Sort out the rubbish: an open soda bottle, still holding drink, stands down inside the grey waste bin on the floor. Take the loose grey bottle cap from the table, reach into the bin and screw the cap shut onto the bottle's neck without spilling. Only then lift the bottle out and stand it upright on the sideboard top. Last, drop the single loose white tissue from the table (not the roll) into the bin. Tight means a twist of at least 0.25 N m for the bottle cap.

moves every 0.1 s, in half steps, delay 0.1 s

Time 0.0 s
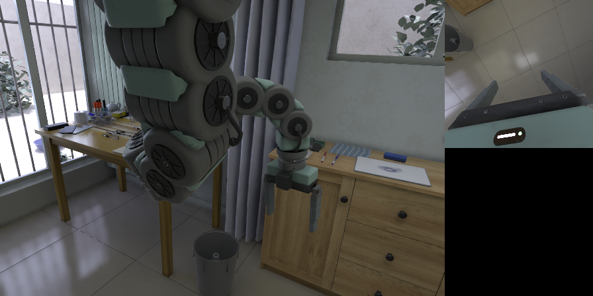C520 R546603397510599500573493432110e485538396

hold
B502500501
B505501502
B511501504
B517502506
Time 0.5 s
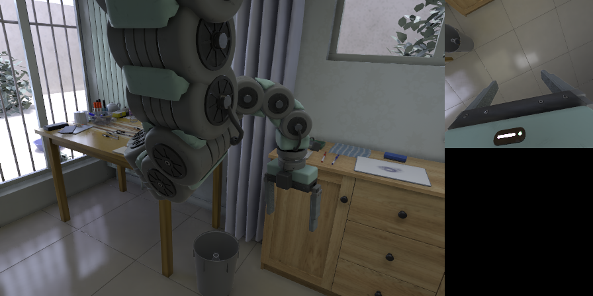C520 R546603399510599501574493433110e485538397

B523503507
B528504509
B533505511
B538505513
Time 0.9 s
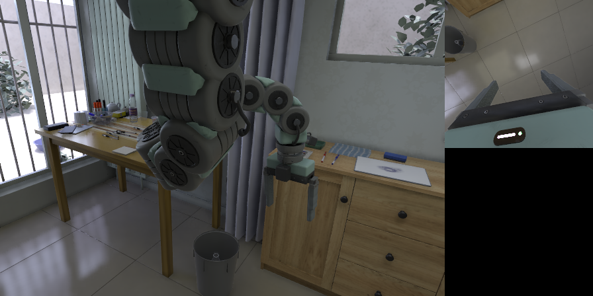C520 R548603410510599501575493435110e487538406

B542506515
B547506517
B551507518
B555508519
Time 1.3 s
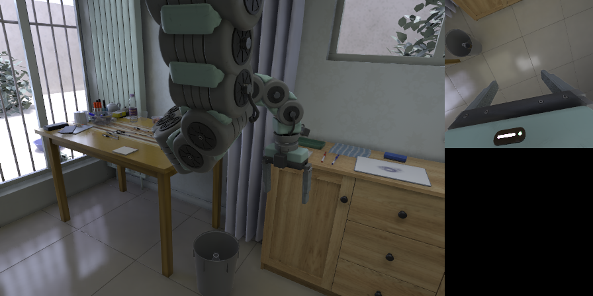C520 R550603432510599501578493438110e489538423

B558508520
B562509521
B565509522
B567510524
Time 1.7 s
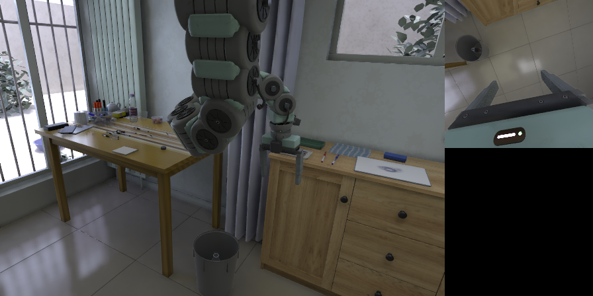C520 R551603461510599502582493443110e491538448

B569510524
B570510524
B571511525
B572511526
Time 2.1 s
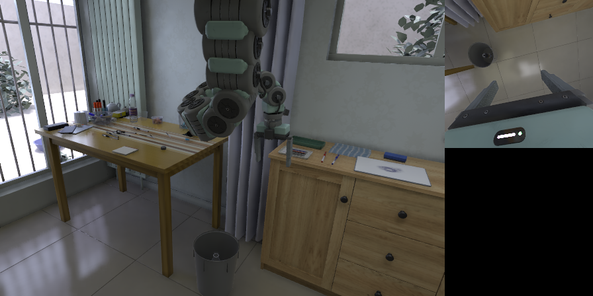C520 R551603491510599503585493449110e491538478

B573511526
B573510525
B573510525
B571510525
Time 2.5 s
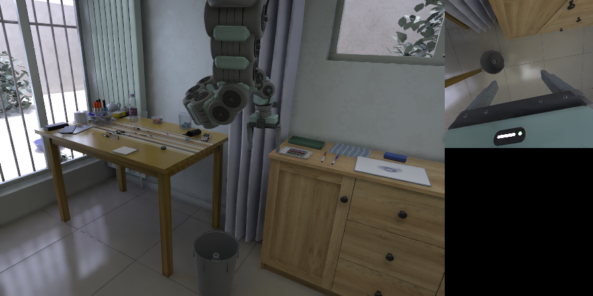C520 R547603532510599503590493456110e489538509

B570511524
B568510523
B566509523
B563509522
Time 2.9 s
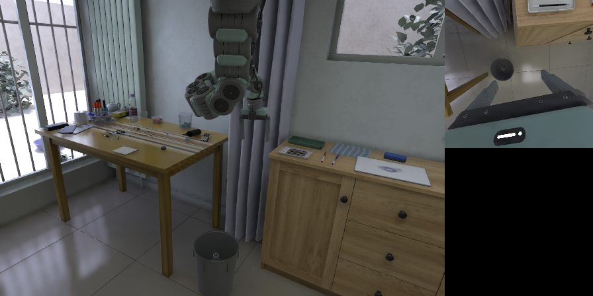C520 R541603562510599504592493462110e484538539

B560509521
B557508520
B553507519
B549507517
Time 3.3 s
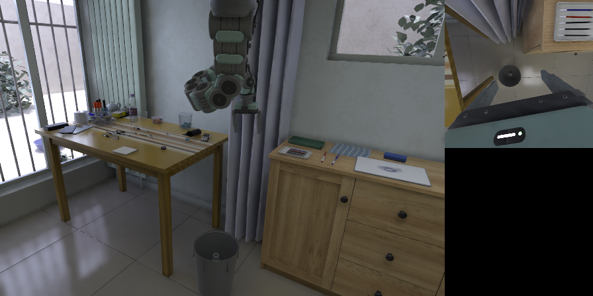C520 R533603594509599505595493469110e479538564

B545507515
B541506514
B536504513
B530504511
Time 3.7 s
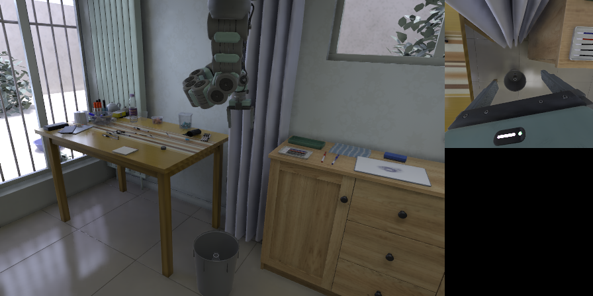C520 R527603615509599505596493473110e473538583

B525503508
B520503507
B515502505
B509501503
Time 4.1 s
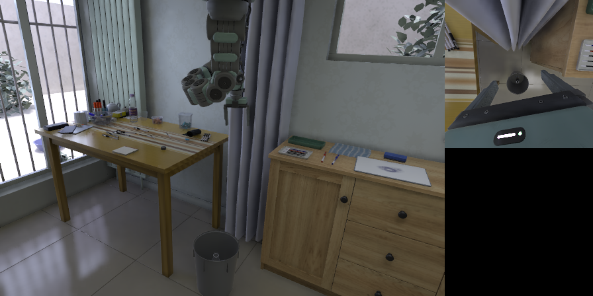C520 R523603626509599505597493476110e470538594

hold
hold
hold
hold
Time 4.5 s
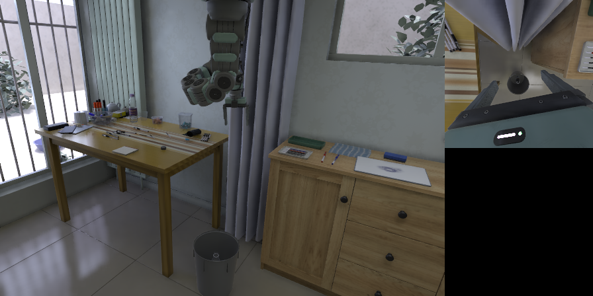C520 R522603627509599505597493476110e469538596

hold
R484504500498490500460e492512492
R463508502498476500460e479516483
R436514502496460499460e465522472
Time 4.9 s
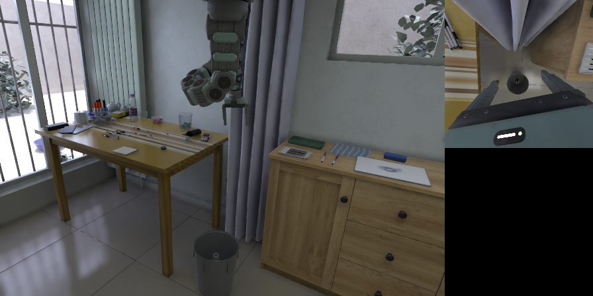C520 R520603627509599505598492481110e469539596

R415518504494448501500e455520463
R403520505494440501500e450512458
R398522506494438501460e450504458
R396522506494436501460e456510460
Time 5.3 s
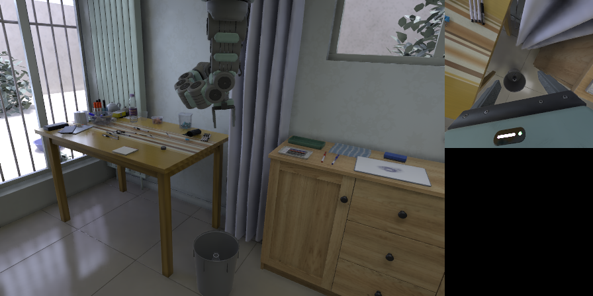C520 R503607628508600504598492520090e460543589

R396522506496436501500e462518461
R399522504496436501500e467520466
R397524502496436501500
R399522504496436501500
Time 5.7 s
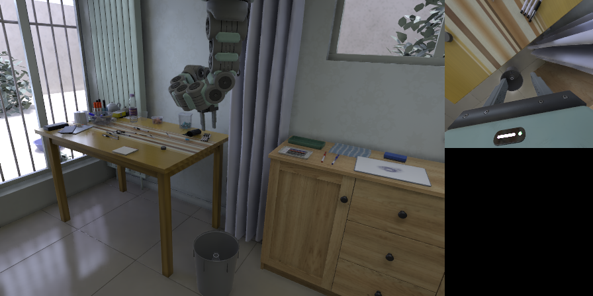C520 R481612629506600503578493562055e451546581

R397522504495436503500
R398522506495436503500e478518487
R398522506497438503500e481520494
R398522506497436503500
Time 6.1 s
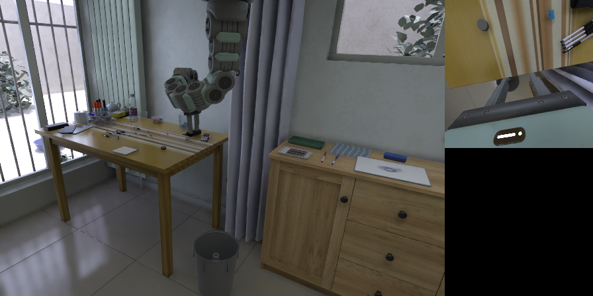C520 R459617630504600502541496591055e445548576

R396522506497436503500
R396522506497436503500
R398520508499436504500e485514513
R400518509499438504500
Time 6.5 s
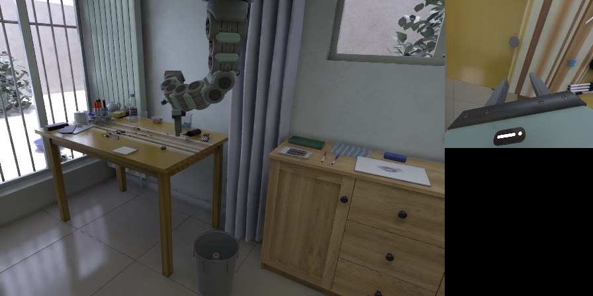C520 R437622631503600500495500600055e441550576

R404518508499440504500
R419516505499450504500
R441512506499462504500
R466506507499478504500
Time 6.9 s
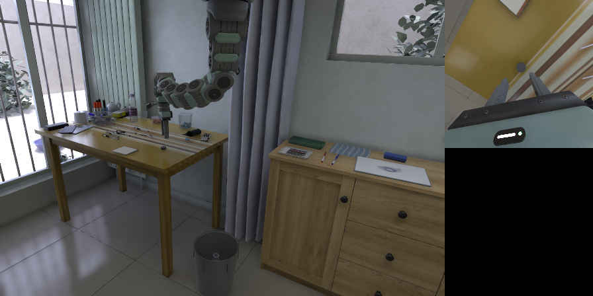C520 R419626631502600500457501590055e438552580

R486502507
R498500502502498502500
hold
hold
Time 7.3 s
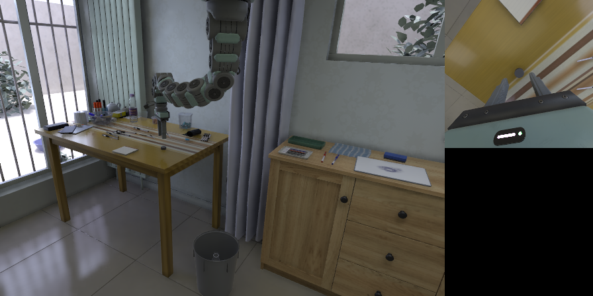C520 R416626632501600500450500587055e437551582

hold
hold
R500514502500500500495
R502530502
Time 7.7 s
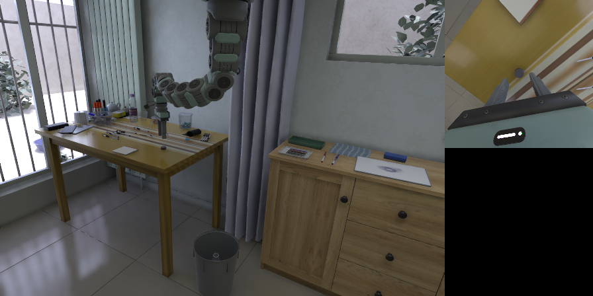C520 R416626632500600500450500587055e437551582

R506548501
R506558501
R503560503
R502552502
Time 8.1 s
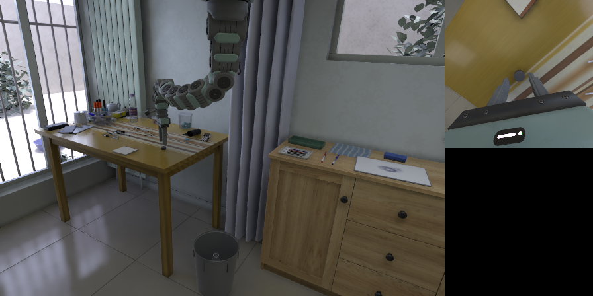C520 R417637633501600500450501587050e440556584

R502538502
R500526502
R498514502
R500508500
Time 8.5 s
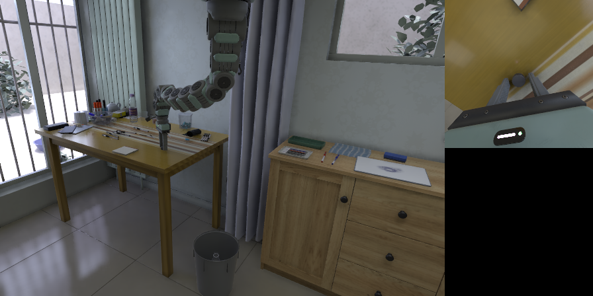C520 R417644633501600500450500587050e442561585

hold
hold
R500500500500500500460
R500500500500500500460
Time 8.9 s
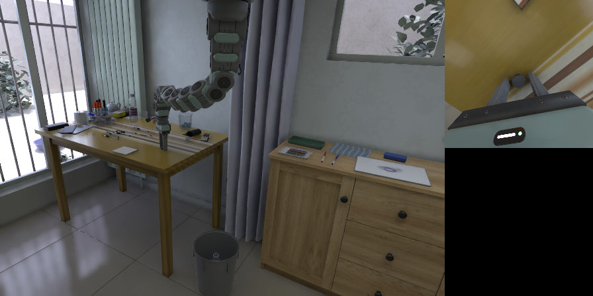C520 R417645633500600500450500587050e443561585

R500500500500500500460
R500500500500500500460
R500500500500500500462
hold
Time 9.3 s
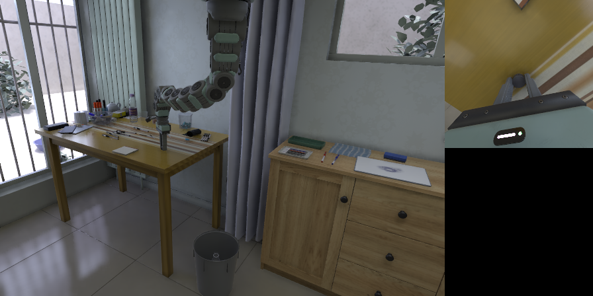C520 R417645633500600500450500587031e443561585

hold
hold
hold
hold
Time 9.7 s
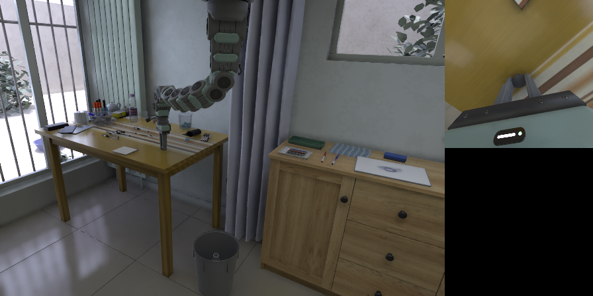C520 R417645633500600500450500587030e443561585

R500482498
R502466498
R503464497500488500500
R507470497500474498500
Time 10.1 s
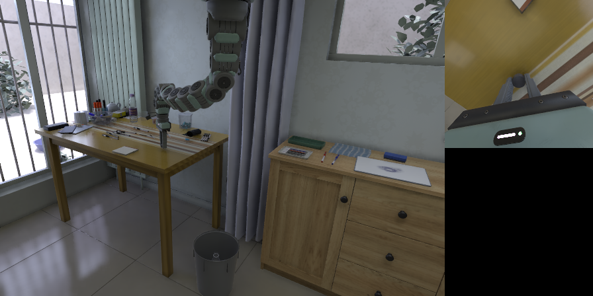C520 R417641632500600500450500586030e442560584

R512468492501456494500
R515466487502440492500
R520466482502432492500
R527470481500428492500
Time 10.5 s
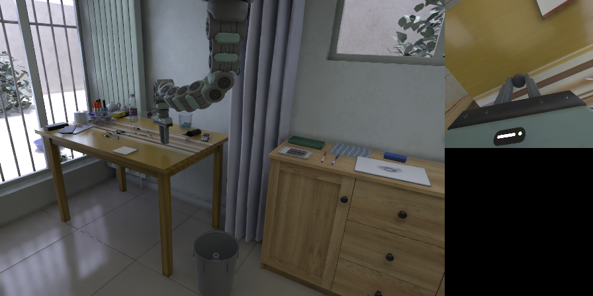C520 R420633631502600502423500564030e439557580

R532476474500426492500
R535480471498426489500e491494457
R540486468498426489500e495498456
R539490470498426489500e500506455
